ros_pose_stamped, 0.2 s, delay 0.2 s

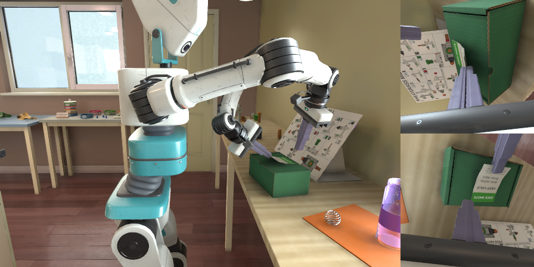R 541 -55 180, -3 35 -94, -16 92 35, 0. L 448 12 130, 74 40 -55, -56 -9 -82, 0. Base. Camera 135 -845 420, 6 97 -23, 100 -6 0
right_pose: {position: {x: 0.5413, y: -0.0547, z: 0.1797}, orientation: {x: 0.081, y: -0.981, z: -0.178, w: 0.001}}
right_gripper: {position: 0.0000}
left_pose: {position: {x: 0.4480, y: 0.0116, z: 0.1304}, orientation: {x: -0.710, y: 0.520, z: -0.204, w: 0.429}}
left_gripper: {position: 0.0000}
base: {forward: 0.0000, left: 0.0000, turn_left: 0.000}

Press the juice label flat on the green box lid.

right_pose: {position: {x: 0.5349, y: 0.0098, z: 0.1328}, orientation: {x: 0.082, y: -0.981, z: -0.173, w: 0.015}}
left_pose: {position: {x: 0.4457, y: 0.0111, z: 0.1164}, orientation: {x: -0.710, y: 0.520, z: -0.204, w: 0.428}}
left_gripper: {position: 0.0004}
base: {forward: -0.0001, left: 0.0000, turn_left: 0.000}
